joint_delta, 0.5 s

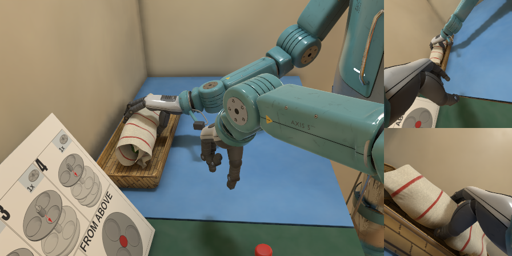R joints 30 5 -40 59 -63 -33 92, 635 -111 50, 63 -3 -78, 78 -4 63, 68, tips 15 4 124, 21 89 125, 4 86 125. L joints 44 59 -63 114 64 -46 -5, 412 192 117, 1 -2 -100, -58 81 -2, 28, tips 15 -17 125, 15 -76 125, 6 -43 74. Torso joints 385. Base. Camera 407 747 528, 9 -87 -49, -100 -7 -6

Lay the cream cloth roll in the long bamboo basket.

R560508501527951402123485t501524499i500484500m500492499 L500500500500500500500501t500500500i500500500m500500500 B500500500
